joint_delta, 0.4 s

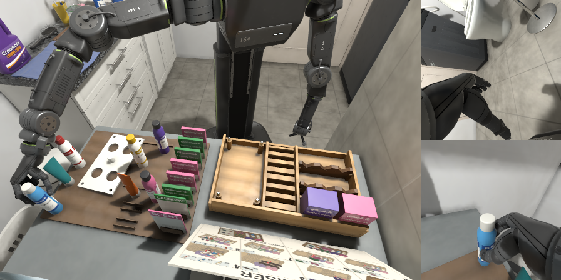R joints 102 89 -134 59 115 -15 41, 445 -740 868, 53 21 -82, 36 -93 0, 28, tips 13 18 104, 20 59 105, 5 58 105, -8 34 53, -18 32 48. L joints 14 14 -109 22 67 -54 137, 83 318 392, -47 -15 -87, 25 -97 3, 81, tips 13 10 103, 18 -89 104, 3 -90 105, -11 -90 102, -24 -88 86. Torso joints 682. Base. Camera 822 -338 1428, -62 12 -78, 24 97 -4

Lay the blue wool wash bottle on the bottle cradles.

R569565636563255345619485t501515497i499491498m500493498r500500497l500500497 L495488504474505506485500t500500500 T501 B500500500
